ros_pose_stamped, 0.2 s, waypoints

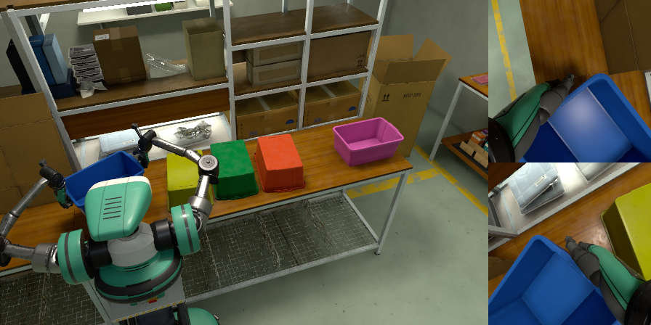R 589 -6 234, -11 83 -55, 57 -40 -72, 0, tips 61 97 79, 23 74 99, 5 79 105, -13 72 100, -31 61 86. L 477 243 226, 47 -57 -68, 15 -70 69, 0, tips 61 -97 79, 23 -75 99, 5 -79 105, -13 -73 100, -31 -62 86. Base. Camera -886 -185 1401, 73 -21 -65, -29 -96 -3
right_pose: {position: {x: 0.5887, y: -0.0059, z: 0.2338}, orientation: {x: -0.830, y: -0.291, z: -0.099, w: 0.466}}
right_gripper: {position: 0.0000}
right_thumb: {thumb_x: 0.0613, thumb_y: 0.0969, thumb_z: 0.0791}
right_index: {index_x: 0.0233, index_y: 0.0743, index_z: 0.0993}
right_middle: {middle_x: 0.0049, middle_y: 0.0792, middle_z: 0.1047}
right_ring: {ring_x: -0.0128, ring_y: 0.0723, ring_z: 0.0996}
right_little: {little_x: -0.0310, little_y: 0.0615, little_z: 0.0861}
left_pose: {position: {x: 0.4772, y: 0.2431, z: 0.2265}, orientation: {x: 0.902, y: 0.158, z: 0.199, w: 0.350}}
left_gripper: {position: 0.0000}
left_thumb: {thumb_x: 0.0607, thumb_y: -0.0973, thumb_z: 0.0791}
left_index: {index_x: 0.0231, index_y: -0.0748, index_z: 0.0987}
left_middle: {middle_x: 0.0050, middle_y: -0.0787, middle_z: 0.1046}
left_ring: {ring_x: -0.0131, ring_y: -0.0734, ring_z: 0.0998}
left_little: {little_x: -0.0307, little_y: -0.0616, little_z: 0.0857}
base: {forward: 0.0000, left: 0.0000, turn_left: 0.000}

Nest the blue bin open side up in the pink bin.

right_pose: {position: {x: 0.5710, y: -0.0139, z: 0.2864}, orientation: {x: -0.845, y: -0.241, z: -0.121, w: 0.461}}
right_thumb: {thumb_x: 0.0575, thumb_y: 0.0985, thumb_z: 0.0784}
right_index: {index_x: 0.0233, index_y: 0.0720, index_z: 0.0988}
right_middle: {middle_x: 0.0044, middle_y: 0.0768, middle_z: 0.1042}
right_ring: {ring_x: -0.0127, ring_y: 0.0699, ring_z: 0.0989}
right_little: {little_x: -0.0310, little_y: 0.0610, little_z: 0.0859}
left_pose: {position: {x: 0.4936, y: 0.2365, z: 0.2792}, orientation: {x: 0.907, y: 0.099, z: 0.178, w: 0.368}}
left_thumb: {thumb_x: 0.0606, thumb_y: -0.0973, thumb_z: 0.0790}
left_index: {index_x: 0.0231, index_y: -0.0737, index_z: 0.0993}
left_middle: {middle_x: 0.0050, middle_y: -0.0763, middle_z: 0.1043}
left_ring: {ring_x: -0.0130, ring_y: -0.0710, ring_z: 0.0995}
left_little: {little_x: -0.0307, little_y: -0.0611, little_z: 0.0855}
base: {forward: 0.0000, left: 0.0005, turn_left: 0.000}
